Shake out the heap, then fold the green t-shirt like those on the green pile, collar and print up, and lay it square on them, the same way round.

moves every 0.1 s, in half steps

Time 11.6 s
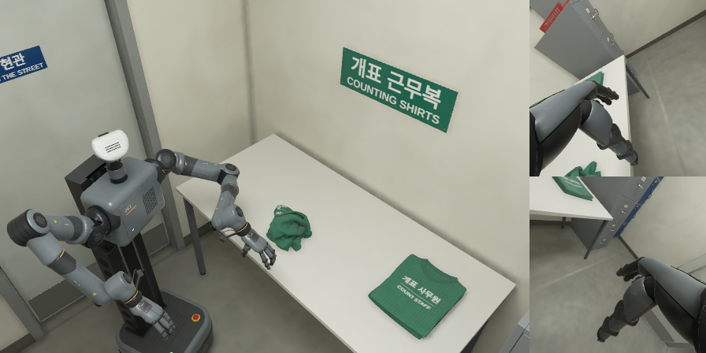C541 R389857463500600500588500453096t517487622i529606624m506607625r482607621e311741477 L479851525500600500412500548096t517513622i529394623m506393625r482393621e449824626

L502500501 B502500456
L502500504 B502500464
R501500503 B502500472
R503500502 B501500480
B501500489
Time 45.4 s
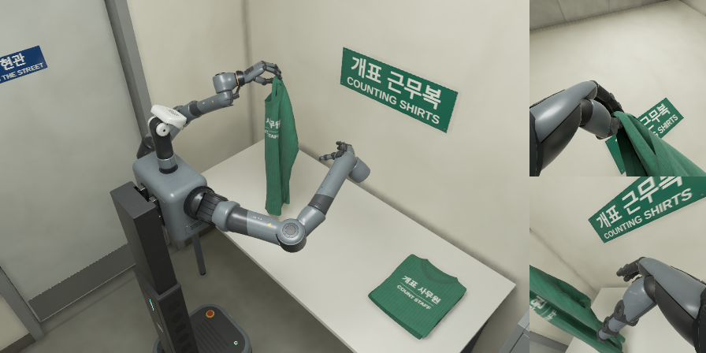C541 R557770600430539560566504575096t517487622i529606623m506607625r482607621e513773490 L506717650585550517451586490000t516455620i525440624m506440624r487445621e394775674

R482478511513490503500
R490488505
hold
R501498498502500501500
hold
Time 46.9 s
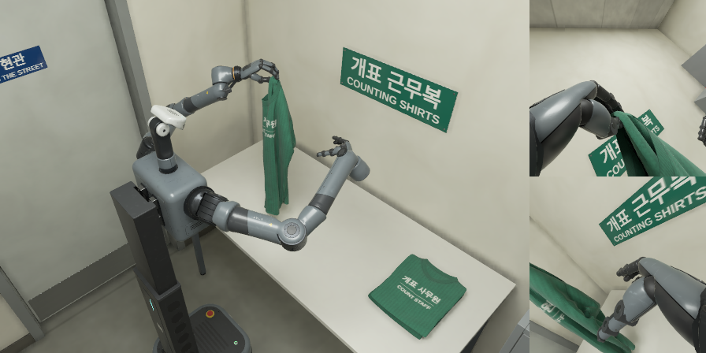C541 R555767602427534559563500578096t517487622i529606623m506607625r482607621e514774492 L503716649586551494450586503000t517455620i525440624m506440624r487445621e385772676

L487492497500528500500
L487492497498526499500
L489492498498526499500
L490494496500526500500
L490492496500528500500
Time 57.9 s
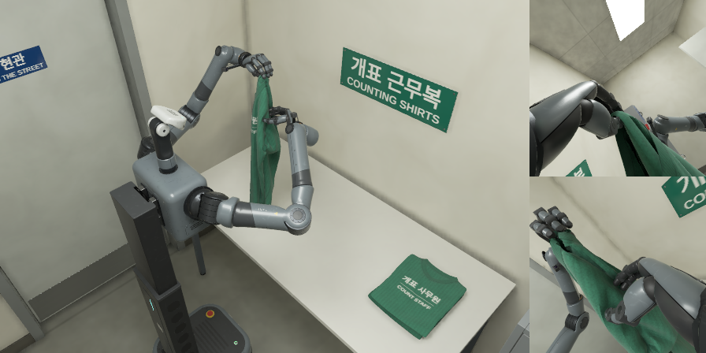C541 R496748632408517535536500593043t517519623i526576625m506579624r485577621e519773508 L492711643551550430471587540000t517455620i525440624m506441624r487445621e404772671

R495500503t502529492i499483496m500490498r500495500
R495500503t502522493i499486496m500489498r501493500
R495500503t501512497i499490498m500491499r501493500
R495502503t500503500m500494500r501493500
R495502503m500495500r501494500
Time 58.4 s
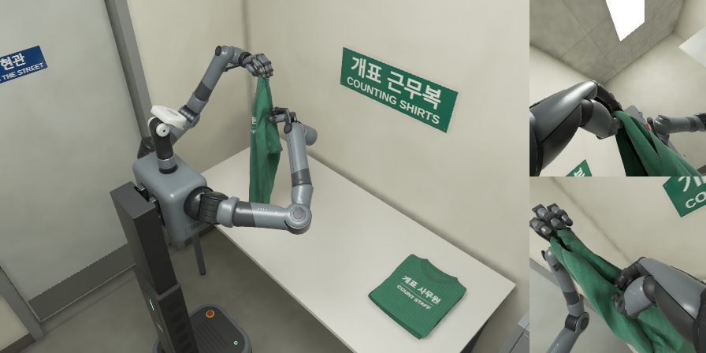C541 R495748633408517535536500593001t519545618i525560622m506565622r486567621e519773509 L492711643551550430471587540000t517455620i525440624m506441624r487445621e404772671

R493500505t500503500i500494499m500496500r501494500
R493500505t500503500r500495500
R495502503t500502500m500497500r500496500
Rt500500501i500496499r500497500
Rt499497502i500497500m500499501r500497500
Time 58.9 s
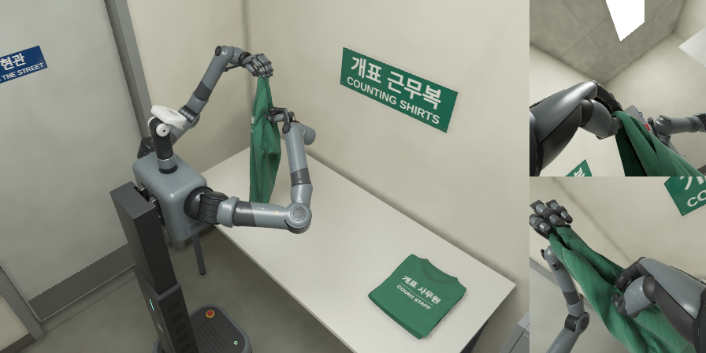C541 R493749634408517535536500593000t518545619i525559623m506561623r486560621e519773510 L492711643551550430471587540000t517455620i525440624m506441624r487445621e404772671

hold
R500498500t500502500i500496499m500498500r500498500
Rt501506498i500495498m500497499r500498500
Rt501512495i499491497m500495498
Rt502515493i499489496m500495498
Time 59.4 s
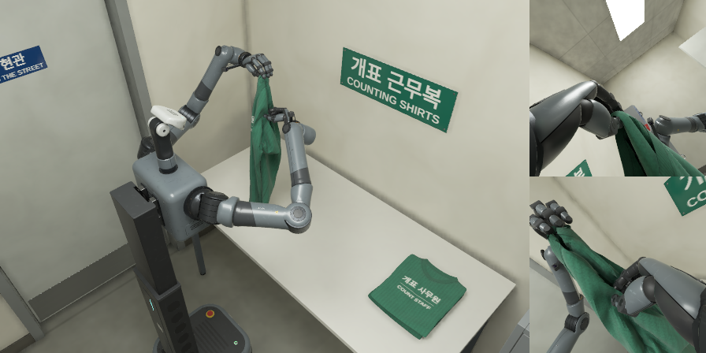C541 R493749634408517535536500593000t518543620i524557623m506558623r487556621e519773510 L492711643551550430471587540000t517455620i525440624m506441624r487445621e404772671

Rt502517492i499488496m500495498r500499500
Rt503518492i499487495m500495498
Rr500499500
Rt503518492m500494499r500499500
Ri499486494m500494498r500498500
hold
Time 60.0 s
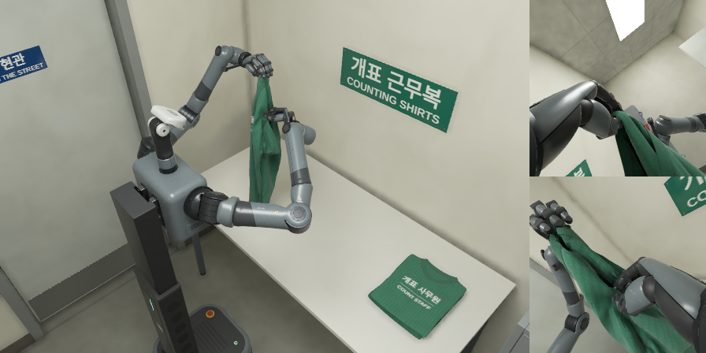C541 R493749634408517535536500593000t517544620i524557624m506557623r487555621e519773510 L492711643551550430471587540000t517455620i525440624m506441624r487445621e404772671

Rt503519491i499485494m500494497
hold
Rr500499500
Rm500493497
hold
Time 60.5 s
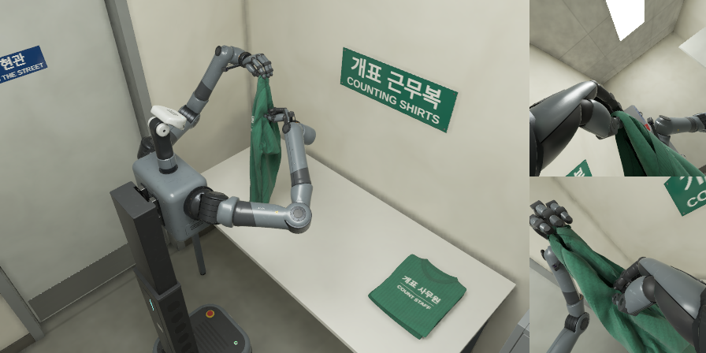C541 R493749634408517535536500593000t517545620i524557624m506557623r487553621e519773510 L492711643551550430471587540000t517455620i525440624m506441624r487445621e404772671

hold
hold
R505498491 L498498499500496500500
R510496482500502497500 L498498499500494500500
R516492472498504496500 L497500497502490501500
R523486464498506496500 L497498497500486500500
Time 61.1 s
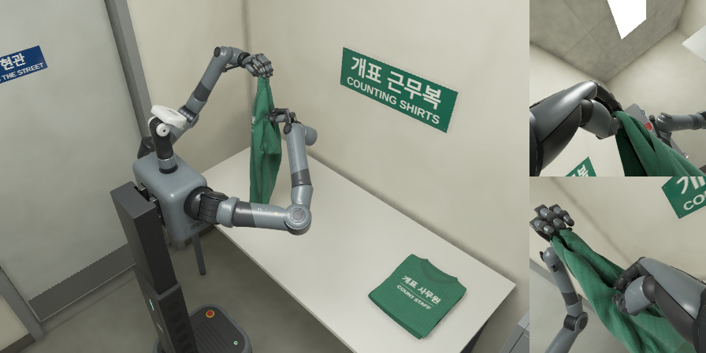C541 R496748631409519536537500593000t517545620i524557624m506557623r487553621e519772506 L493711643554550432469587539000t517455620i525440624m506440624r487445621e402773672

R528482458498508496500 L495496496500482500500
R531480455498508493500e489480458 L495498496500480500500
R530476460498506493500e489472464 L495498496500480500500
R527474463498506493500e491474471 L496500499500480500500
R525470468498508490500 L497500500500480500500e460494510
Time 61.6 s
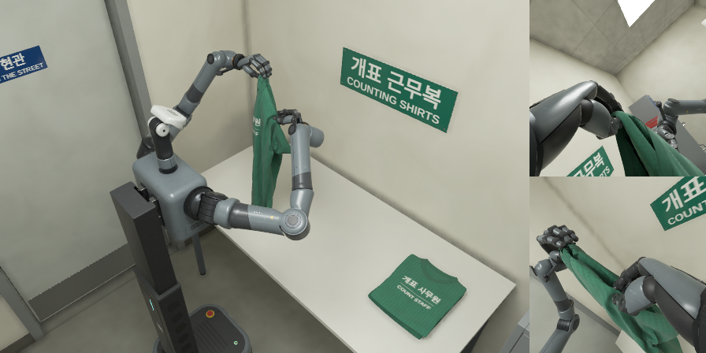C541 R503743621412524542543500590000t517545620i524557624m506557623r487553621e516767496 L492711642564550442463587534000t517455620i525440624m506440624r487445621e394774674

R522468474502510486500 L498498499500480500500
R518464476504508483500i499484494 L497498497500480500500
R518462476506508481500 L495498496500480500500
R518456479504508480500 L495500496500480500500
R517452483504508480500r500499500 L497500497500480500500
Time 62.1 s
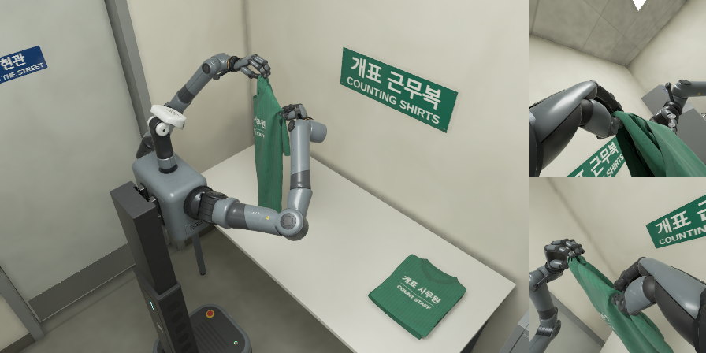C541 R509734615420535550550490586000t517544620i524556624m506557623r487553621e513761491 L492710642574550455457586526000t517455620i525440624m506440624r487445621e383770676

R515448486506508481500t504520490 L498500499500480500500
R516448488506510481500 L498498499500482500500
R512450492504508483500 L498498499500484500500
R510454495503506484500 L497498497501484498500e464472498
R507464498503506487500m500493497 L497498497501488498500
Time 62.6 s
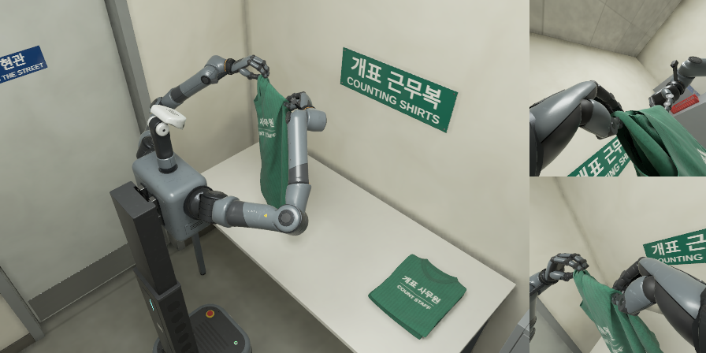C541 R513721612431545557553478582000t517544620i524556624m506557623r487552621e513756492 L492711642580550468453586518000t517455620i525440624m506440624r487445621e374764677

R503476500502504491500 L497500497500492500500
R500488500
hold
Lt504480491
hold
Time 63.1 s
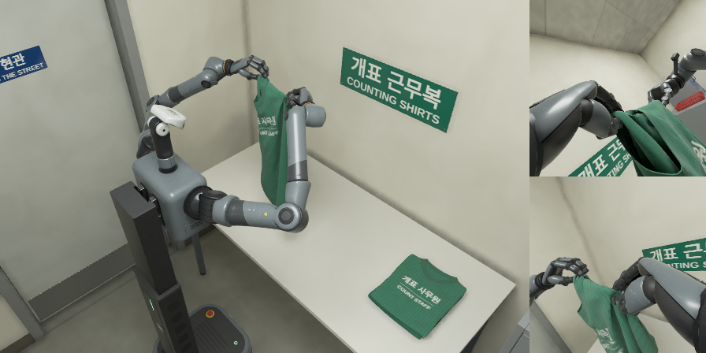C541 R514717611435548559554474580000t517544620i524556624m506556624r487552621e513754492 L492711642582550472452587516000t517455620i525440624m506440624r487445621e371762676

R500498500 Li499516494
L498498499r500501500
hold
Li499517493m500509496
hold
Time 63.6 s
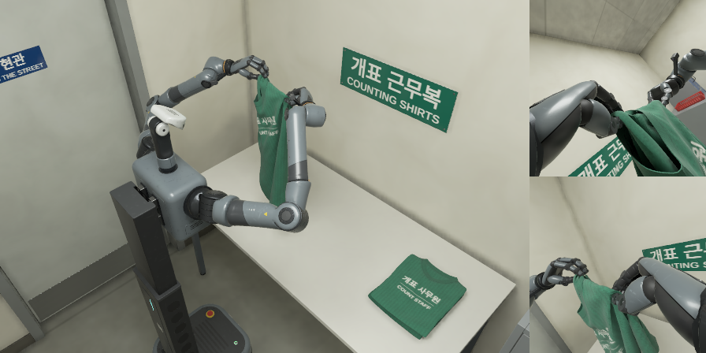C541 R514717612435548559554474580000t517544620i524556624m506556624r487552621e513755493 L492710642582550472452587516000t517455621i525440625m506440625r487446621e372762676

hold
hold
hold
hold
hold
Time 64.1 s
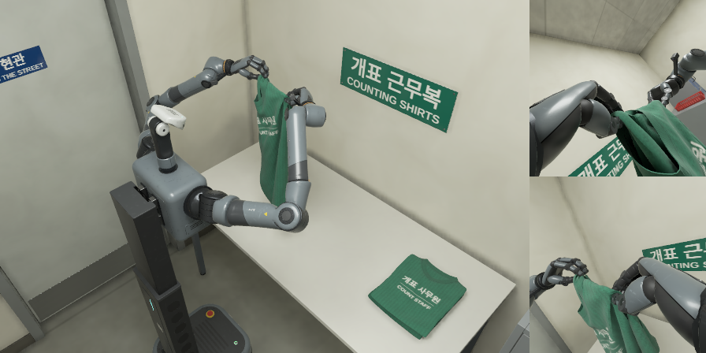C541 R514717612435548559554474580000t517544620i524556624m506556624r487552621e513755493 L492710642582550472452587516000t517455621i525440625m506440625r487446621e372762676

hold
L500500500
hold
hold
hold
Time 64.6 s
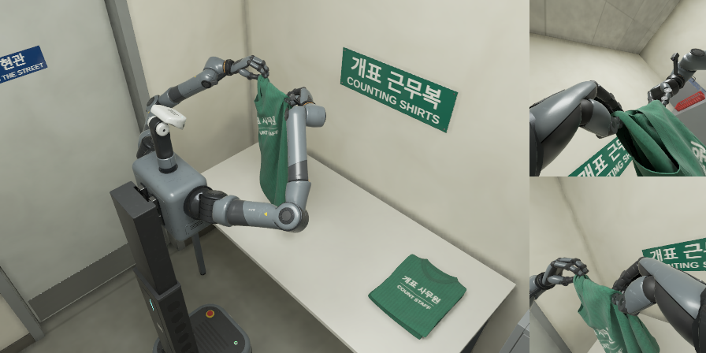C541 R514717612435548559554474580000t517544620i524556624m506556624r487552621e513755493 L492711642582550472452587516000t517455621i525440625m506440625r487446621e372762676

hold
hold
hold
hold
hold
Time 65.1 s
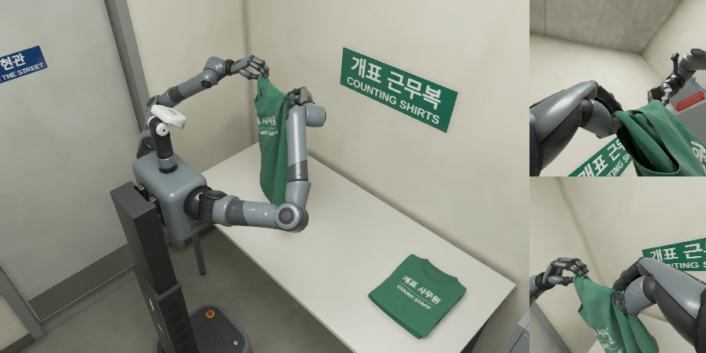C541 R514717612435548559554474580000t517544620i524556624m506556624r487552621e513755493 L492711642582550472452587516000t517455621i525440625m506440625r487446621e372762676

hold
hold
hold
hold
hold
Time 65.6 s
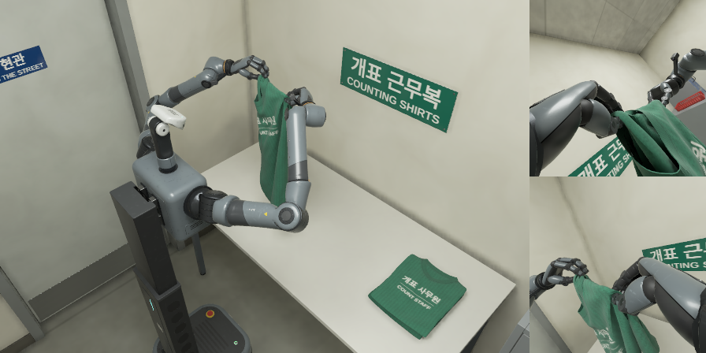C541 R514717612435548559554474580000t517544620i524556624m506556624r487552621e513755493 L492711642582550472452587516000t517455621i525440625m506440625r487446621e372762676

hold
hold
hold
hold
hold
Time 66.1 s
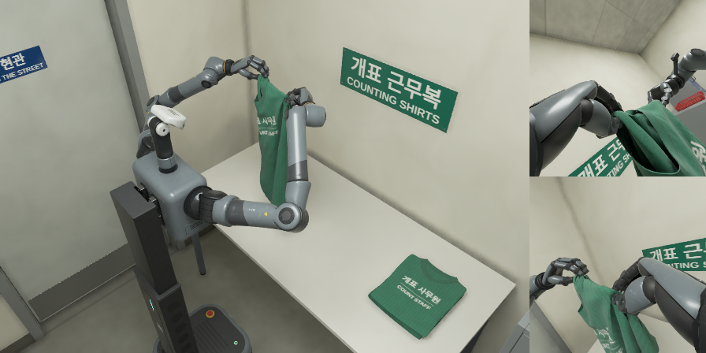C541 R514717612435548559554474580000t517544620i524556624m506556624r487552621e513755493 L492711642582550472452587516000t517455621i525440625m506440625r487446621e372762676

hold
hold
hold
hold
hold
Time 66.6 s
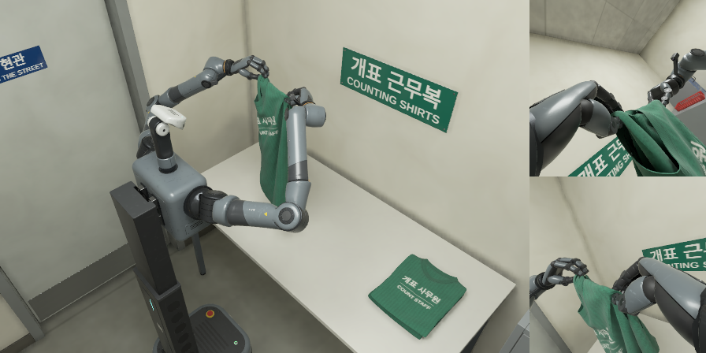C541 R514717612435548559554474580000t517544620i524556624m506556624r487552621e513755493 L492711642582550472452587516000t517455621i525440625m506440625r487446621e372762676

hold
hold
R497496503 L500504500502502501500
R498490506 L501508498502504504500
R495484512 L503514497502506507500
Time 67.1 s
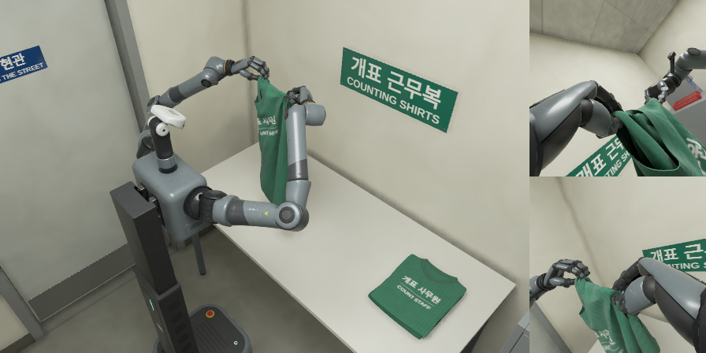C541 R514716612435548559554474580000t517544620i524556624m506556624r487552621e513754494 L492712642580552471451585518000t517455621i525440625m506440625r487446621e372762676

R493480515 L503520497503510508500
R493476518 L504524495505512510500
R491472519 L504528495506512511500
R491470519 L504528493508514512500
R491470519 L504530493507514514500
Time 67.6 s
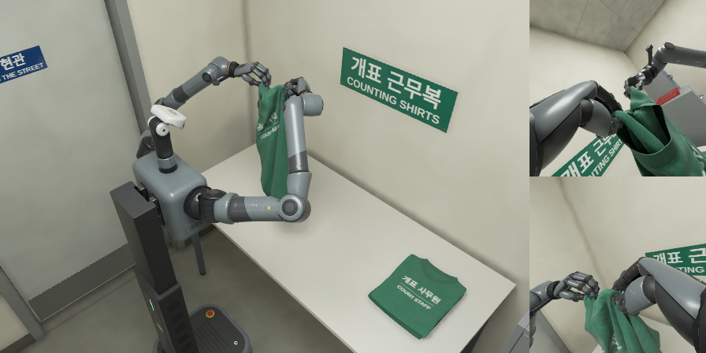C541 R512710617435548559554474580000t517544620i524556624m506556624r487552621e515752500 L493719641572560466446580527000t517455621i525440625m506440624r487446621e377765677

R491468519 L504528493505514512500
R491470519e501492520 L505528494505514512500e518502500
R491472519e502486525 L504526495505512512500
R491476516e502486525 L504522495505510510500
R495482512e500488516 L503516497505508507500
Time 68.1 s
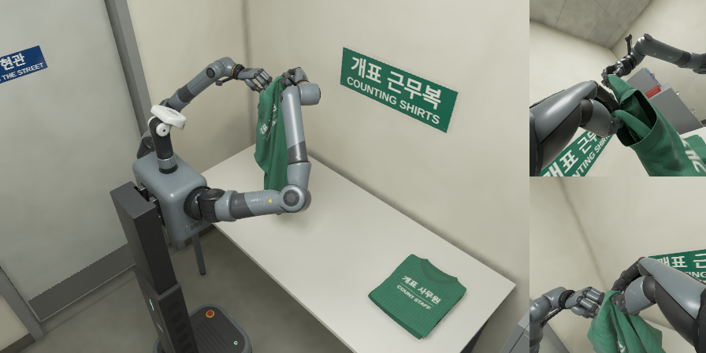C541 R510702622435548559554474580000t517544620i524556624m506556624r487552621e516749508 L494727639561569461442572538000t517455621i525440625m506440624r487446621e382767676

R496488507e499492507 L501512496503506505500
Re500496506
hold
hold
hold
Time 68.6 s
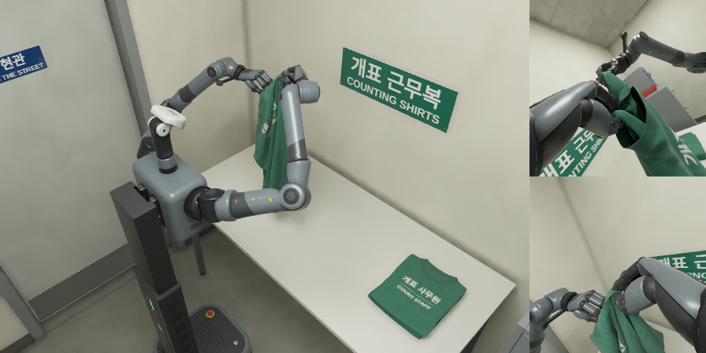C541 R510701623435548559554474580000t517544620i524556624m506556624r487552621e516748509 L494728638559571461441571540000t517455621i525440625m506440624r487446621e384767676

R500498500
hold
hold
hold
Lt502487494i499513495m500506497r500499500
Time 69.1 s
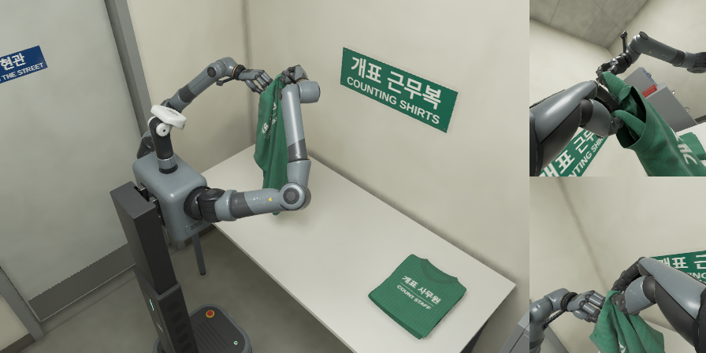C541 R510700623435548559554474580000t517544620i524556624m506556624r487552621e516748509 L494728639559571461441571540000t517455621i525440625m506440624r487446621e384767676

Lt501501500i500505498m500502499r500495500
Lt500515503i500495500m500495500r499489500
Lt500517503i501494500m500494500r499492500
Lt500517502i501493501m500494501r499493500
Lt500507500i500497500m500498500r500497500
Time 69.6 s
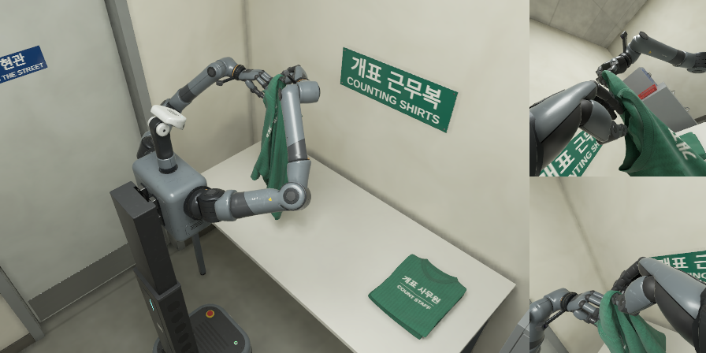C541 R510700623435548559554474580000t517544620i524556624m506556624r487552621e516748509 L494728639559571461441571540022t517473624i525434625m506434625r486435621e383767676

Lt500501500
Lt500501500i500499500m500498500r500498500
Lt500504500i500495500m500495500r500495500
Lt500504500
Li500497500
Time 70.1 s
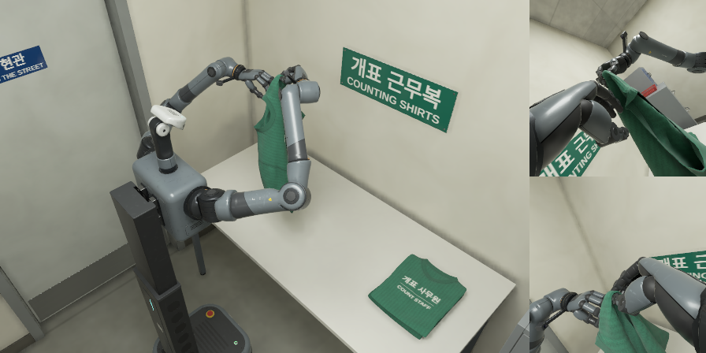C541 R510700623435548559554474580000t517544620i524556624m506556624r487552621e516748509 L494728639559571461441571540030t517476624i526430624m506431624r485430621e384767676

Lt500502500i500498500m500498500r500498500
Lt500503500i500497500m500497500r500497500
hold
hold
L497500500
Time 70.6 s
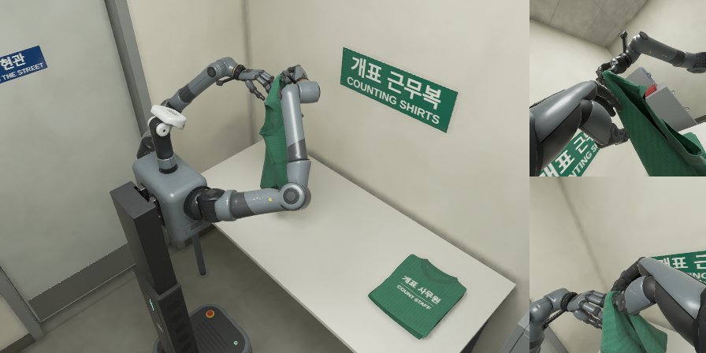C541 R510700623435548559554474580000t517544620i524556624m506556624r487552621e516748509 L494728639559571461441571540036t517479624i526427624m506427624r485427621e384767676

L495500503
L489500509
L483500514
L477500517
L470500522
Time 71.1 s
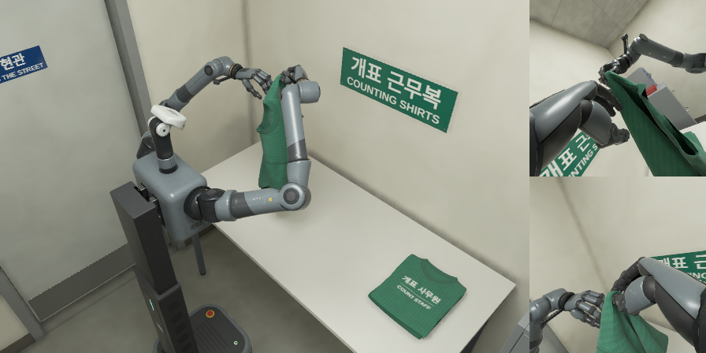C541 R510700623435548559554474580000t517544620i524556624m506556624r487552621e516748509 L490728642559571461441571540036t517480624i526427624m506427624r485427621e381768677

L465500528
L458498533
L454500537
L453500539e460506500
L453500539
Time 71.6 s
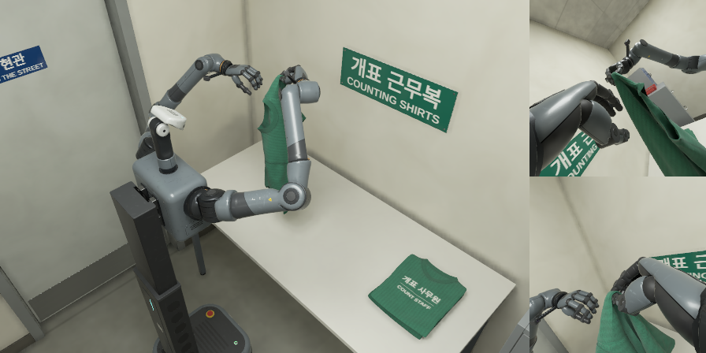C541 R510701623435548559554474580000t517544620i524556624m506556624r487552621e516748510 L479728652559571461441571539036t517480624i526427624m506427624r485427621e372770677

L454498537
L457498534
L464500530
L472500523
L484500512
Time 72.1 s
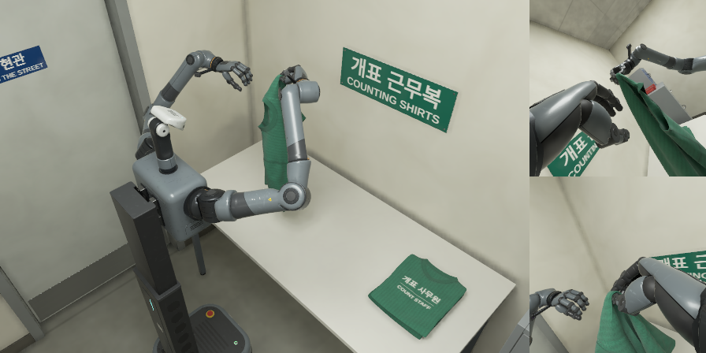C541 R510700623435548559554474580000t517544620i524556624m506556624r487552621e516748510 L469728660559571461441571540036t517480624i526427624m506427624r485427621e366772676

L495500503
hold
hold
hold
hold
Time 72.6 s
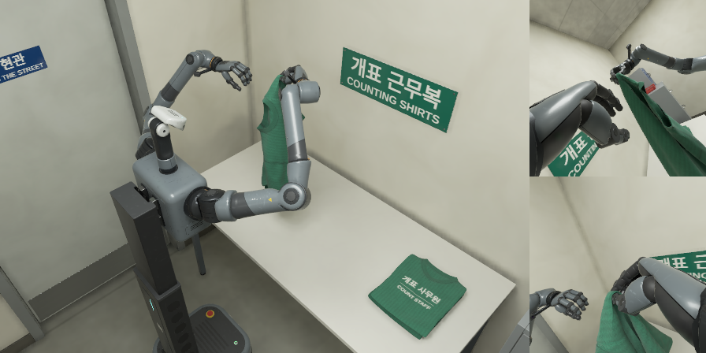C541 R510701623435548559554474580000t517544620i524556624m506556624r487552621e516748510 L469728660559571461441571540036t517480624i526427624m506427624r485427621e365772676

hold
hold
hold
hold
hold
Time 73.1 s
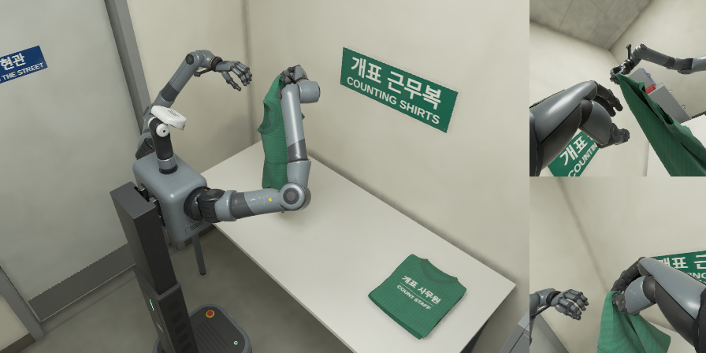C541 R510700623435548559554474580000t517544620i524556624m506556624r487552621e516748510 L469728660559571461441571540036t517480624i526427624m506427624r485427621e365772676

hold
hold
hold
hold
hold
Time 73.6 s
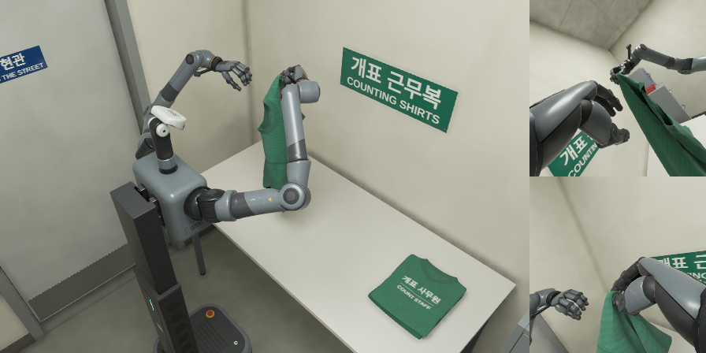C541 R510700623435548559554474580000t517544620i524556624m506556624r487552621e516748510 L469728660559571461441571540036t517480624i526427624m506427624r485427621e365772676

hold
hold
hold
hold
hold
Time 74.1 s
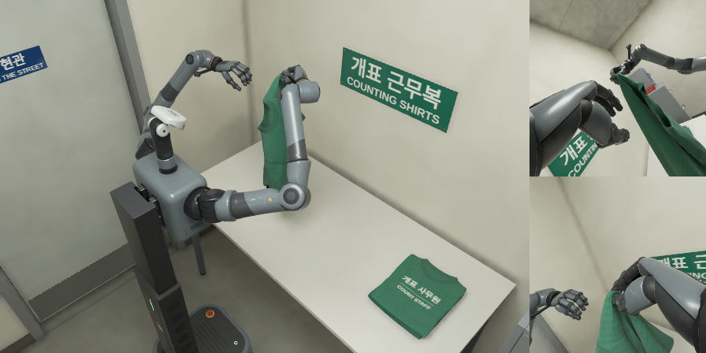C541 R510700623435548559554474580000t517544620i524556624m506556624r487552621e516748510 L469728660559571461441571540036t517480624i526427624m506427624r485427621e365772676

hold
hold
hold
hold
hold
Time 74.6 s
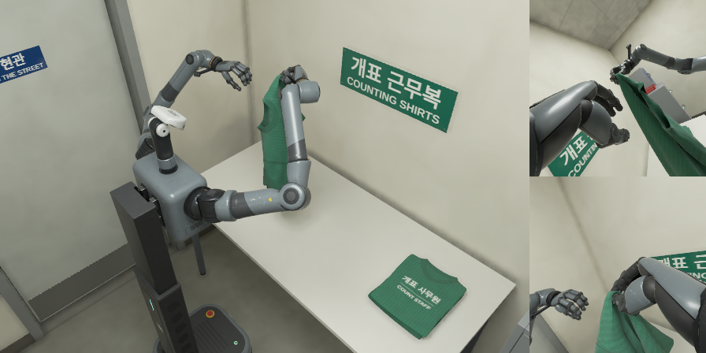C541 R510700623435548559554474580000t517544620i524556624m506556624r487552621e516748510 L469728660559571461441571540036t517480624i526427624m506427624r485427621e365772676

hold
hold
hold
hold
hold
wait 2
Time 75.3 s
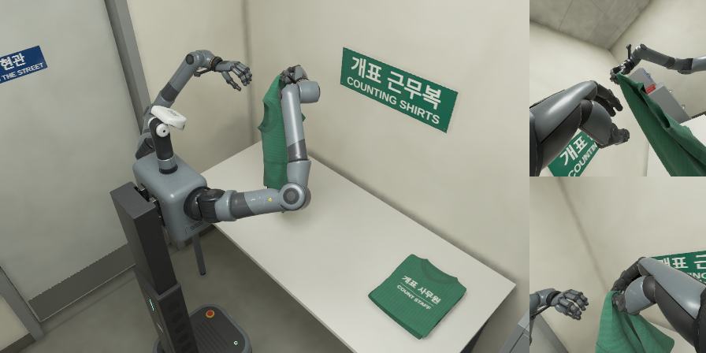C541 R510700623435548559554474580000t517544620i524556624m506556624r487552621e516748510 L469728660559571461441571540036t517480624i526427624m506427624r485427621e365772676

hold
hold
hold
hold
hold
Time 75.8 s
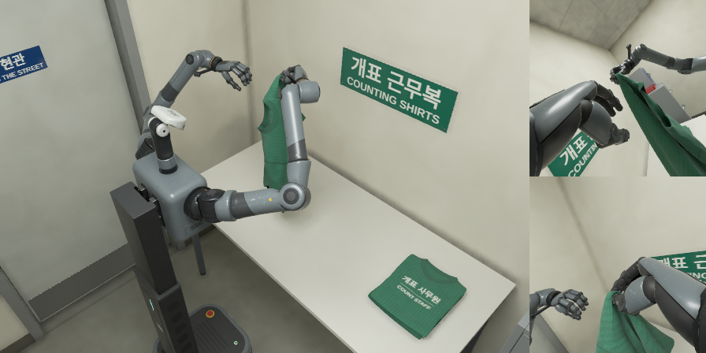C541 R510700623435548559554474580000t517544620i524556624m506556624r487552621e516748510 L469728660559571461441571540036t517480624i526427624m506427624r485427621e365772676

hold
hold
hold
hold
hold
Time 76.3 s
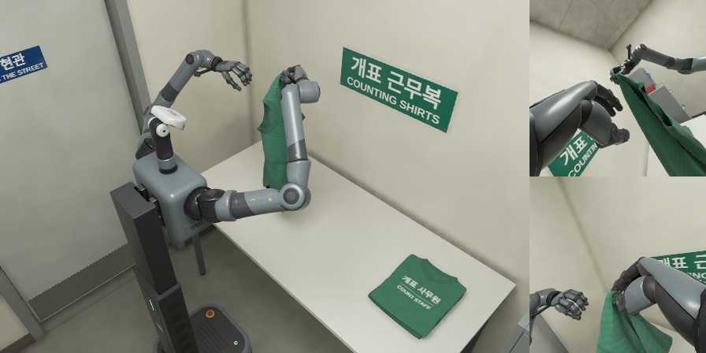C541 R510700623435548559554474580000t517544620i524556624m506556624r487552621e516748510 L469728660559571461441571540036t517480624i526427624m506427624r485427621e365772676

hold
hold
hold
hold
hold
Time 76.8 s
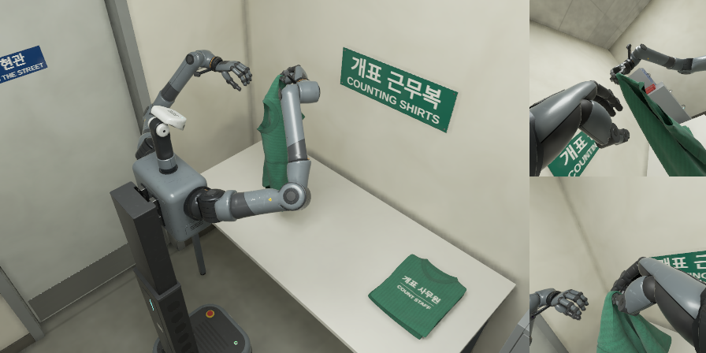C541 R510700623435548559554474580000t517544620i524556624m506556624r487552621e516748510 L469728660559571461441571540036t517480624i526427624m506427624r485427621e365772676

hold
hold
L498506499497498503500
L498516499492498506500t500501500i500499500m500499500r500499500
L497528497488496511500
L498538496484496515500t500502500i500498500m500498500r500498500
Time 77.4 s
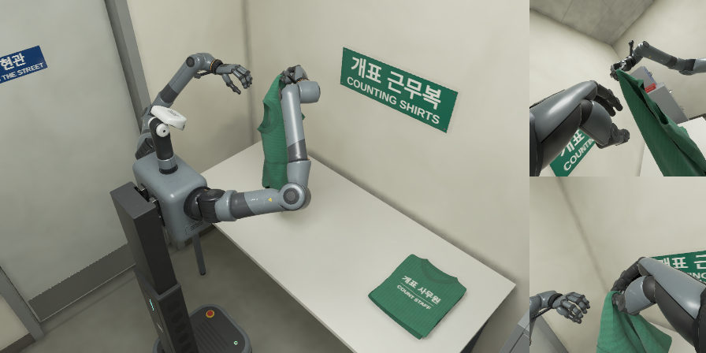C541 R510700623435548559554474580000t517544620i524556624m506556624r487552621e516748510 L469732659555572457436569534038t517480624i526426625m506426625r485426621e363773676

L498546493479494519500t500502500m500498500e471504494
L499550492477494520500t500503500i500498500m500497500r500498500e467502492
L499552492476494522500t500502500m500498500r500498500
L501552490476492522500t500502500i500498500m500498500r500497500
L505552488476492522500r500498500
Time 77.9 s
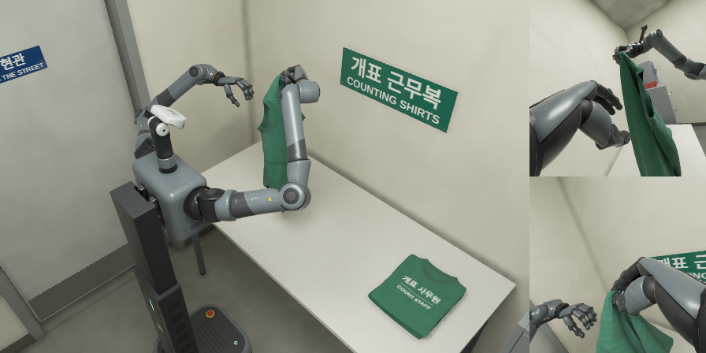C541 R510700623435548559554474580000t517544620i524556624m506556624r487552621e516747509 L468745657545571446423562517043t517483624i526423625m506423625r485423621e356775674

L505552488478494523500t500502500i500498500m500498500r500498500
L506550487478494523500t500502500
L506550487477492520500t500503500i500498500m500498500r500498500
L506552484477492520500i500498500
L505550485476494522500t500502500i500498500m500498500r500498500e483494496
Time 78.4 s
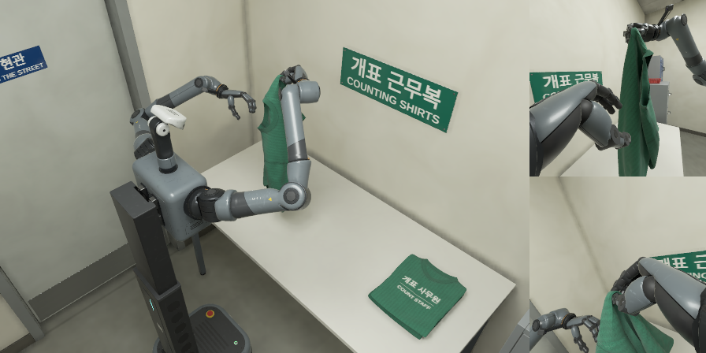C541 R510700623435548559554474580000t517544620i524556624m506556624r487552621e516747509 L470760652535565432411545498049t516486624i527421625m506420625r484420621e351776672

L507550485476494522500
L507550485476492519500i500499500
L509550484475490513500
L510550482472488508500t500501500i500499500m500499500r500499500
L510550479471486506500
